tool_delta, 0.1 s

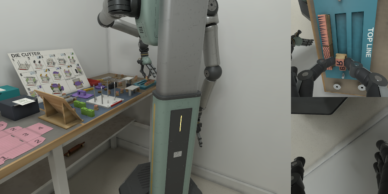R 391 774 1201, 5 100 2, -42 0 91, 126, tips 0 -75 145, 23 74 147, 0 74 147, -23 74 147. L 17 317 1360, 13 99 -11, -78 17 60, 13, tips 0 17 145, 23 -86 141, 0 -14 147, -23 -87 141. Base. Camera 1207, 1 34 94, 100 -2 0

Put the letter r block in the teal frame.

R500500500500500500500t500500500i500500500m500500500r500500500 L500502513500499500487t500495498i500500500m500508497r500499499 B500500500
